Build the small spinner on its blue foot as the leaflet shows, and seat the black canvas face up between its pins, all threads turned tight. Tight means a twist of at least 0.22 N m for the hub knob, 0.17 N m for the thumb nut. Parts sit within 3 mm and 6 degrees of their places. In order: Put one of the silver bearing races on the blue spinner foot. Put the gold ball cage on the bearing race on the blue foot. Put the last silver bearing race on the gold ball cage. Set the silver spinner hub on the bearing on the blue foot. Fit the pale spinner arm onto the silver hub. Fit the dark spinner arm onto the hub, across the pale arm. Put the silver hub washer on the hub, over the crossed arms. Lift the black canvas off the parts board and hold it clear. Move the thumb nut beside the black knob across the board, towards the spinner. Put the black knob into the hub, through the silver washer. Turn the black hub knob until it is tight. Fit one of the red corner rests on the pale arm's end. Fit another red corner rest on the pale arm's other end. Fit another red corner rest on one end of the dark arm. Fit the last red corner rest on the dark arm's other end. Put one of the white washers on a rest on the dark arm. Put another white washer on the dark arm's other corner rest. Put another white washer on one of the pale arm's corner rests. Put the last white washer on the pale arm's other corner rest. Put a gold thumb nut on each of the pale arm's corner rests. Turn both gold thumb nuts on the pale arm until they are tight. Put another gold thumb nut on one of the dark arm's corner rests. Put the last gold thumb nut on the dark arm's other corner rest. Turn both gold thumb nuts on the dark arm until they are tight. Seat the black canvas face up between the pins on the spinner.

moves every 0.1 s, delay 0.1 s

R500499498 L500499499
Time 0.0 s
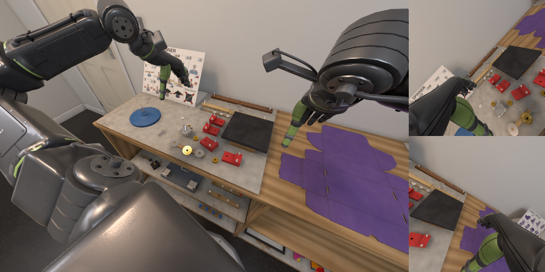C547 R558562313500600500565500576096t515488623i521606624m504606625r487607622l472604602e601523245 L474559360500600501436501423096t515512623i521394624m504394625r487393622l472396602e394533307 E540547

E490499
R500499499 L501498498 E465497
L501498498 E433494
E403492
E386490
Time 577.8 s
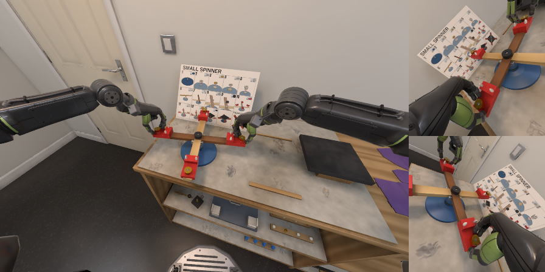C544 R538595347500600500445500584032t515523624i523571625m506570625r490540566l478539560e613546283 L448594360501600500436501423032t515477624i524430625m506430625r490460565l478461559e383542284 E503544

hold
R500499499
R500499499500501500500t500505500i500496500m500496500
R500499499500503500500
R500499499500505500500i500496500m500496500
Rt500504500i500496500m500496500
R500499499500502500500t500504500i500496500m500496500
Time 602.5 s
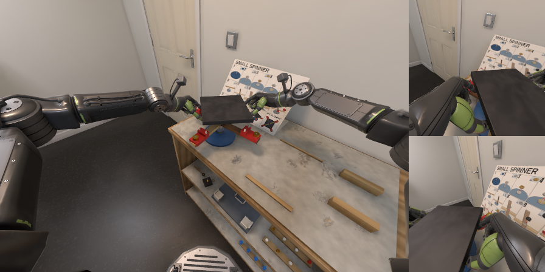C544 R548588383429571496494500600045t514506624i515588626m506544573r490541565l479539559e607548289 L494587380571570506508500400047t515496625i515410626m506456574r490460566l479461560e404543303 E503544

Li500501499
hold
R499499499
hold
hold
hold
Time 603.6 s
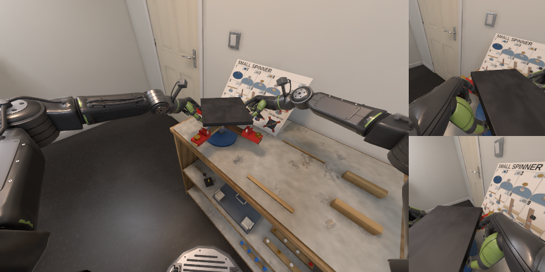C544 R548592384429570497495499600045t515506624i515588626m506544573r490541565l479539559e607550289 L494589380570571506507501400048t516497625i515411626m506456574r490460566l479461560e404545304 E503544

R499507498 L499508498
R499507499 L500507498t501499500i500499500
R499506499 L500506499
R499504499 L500505499
R499505499 L500505498
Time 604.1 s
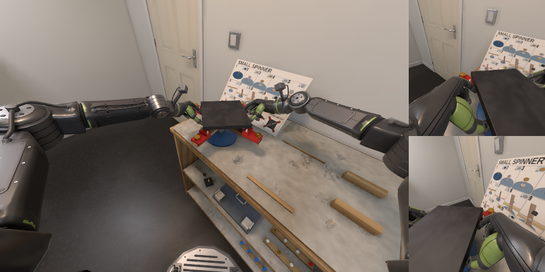C544 R548596384429570497495499600045t515506624i515588626m506544573r490541565l479539559e607553289 L494594381570571506507501400048t517496624i515410626m506456574r490460566l479461560e405547304 E503544

R499504499 L500504498
R499503498 L499504499
R499502498 L499503499i499501500
R499502498 L500502499
R499501499 L500501499
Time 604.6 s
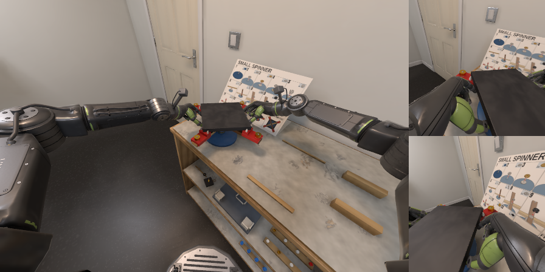C544 R548598383429570497495499600045t515506624i515588626m506544573r490541565l479539559e607554289 L494597381570571506507501400048t517496624i515411626m506456574r490460566l479461560e405549304 E503544

hold
Rt500499500
Lt499500500i501500500
Lt498500500
hold
R500499498
Rt500499500i500501500m500500501r500500501l500500501
hold
R500499499
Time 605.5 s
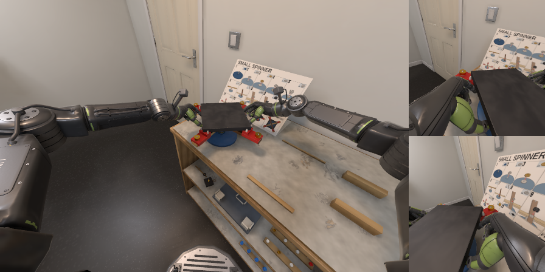C544 R548599383429570497495499600046t515505624i515589626m506544574r490541565l479539560e607555289 L494597381570571506507501400047t515496624i515411626m506456574r490460566l479461560e405550304 E503544

hold
hold
R503498499 L496499498
R508497499 L491498497
R517493497 L482493495e488492492
R524486495 L475486492
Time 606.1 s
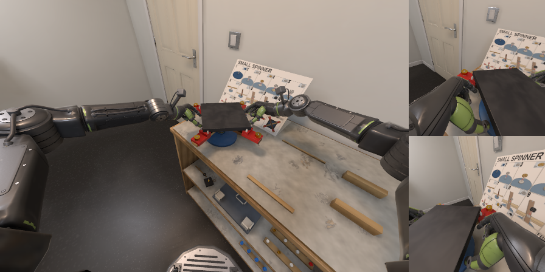C544 R551599383429570497495499600047t515505624i515589626m506544574r490541566l479539560e607555289 L492597380570571506507501400047t515496624i515411626m506456574r490460566l479461560e403550303 E503544

R529472490 L472472486
R529461485e514483485 L473462481
R525457484e513480483 L476457481
R519461485e510484485 L482462482
R511476491 L490477489
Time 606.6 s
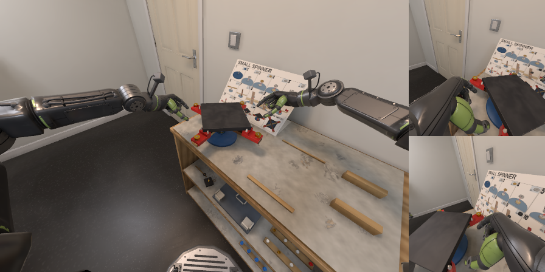C544 R565582378429570497495499600047t515505624i515589626m506544574r490541566l479539560e615548281 L478579373570571506507502400047t515496624i515411626m506456574r490460566l479461560e391541293 E503544

L497492497
hold
hold
R499498498 L500499498
hold
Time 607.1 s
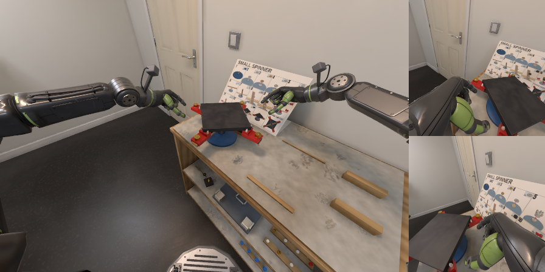C544 R567578376429570497495500600047t515505624i515589626m506544574r490541566l479539560e616546279 L476576371570571506507501400047t515496624i515411626m506456574r490460566l479461560e389540290 E503544

hold
hold
hold
hold
hold
hold
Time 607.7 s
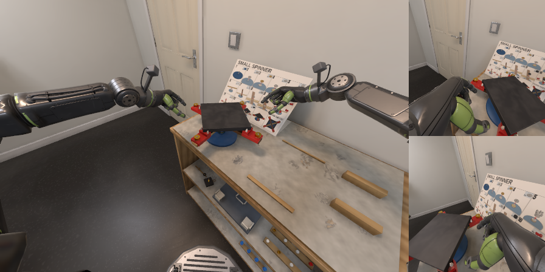C544 R567578376429570497495499600047t515505624i515589626m506544574r490541566l479539560e616546279 L476576371570571506507501400047t515496624i515411626m506456574r490460566l479461560e389540290 E503544

hold
hold
hold
hold
hold
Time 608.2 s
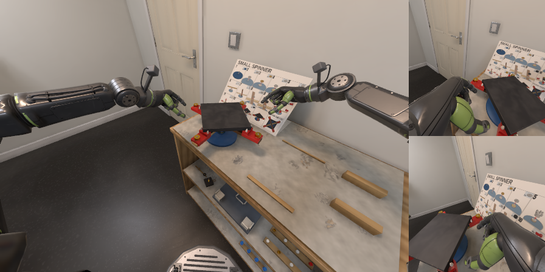C544 R567578376429570497495499600047t515505624i515589626m506544574r490541566l479539560e616546279 L476576371570571506507501400047t515496624i515411626m506456574r490460566l479461560e389540291 E503544

done
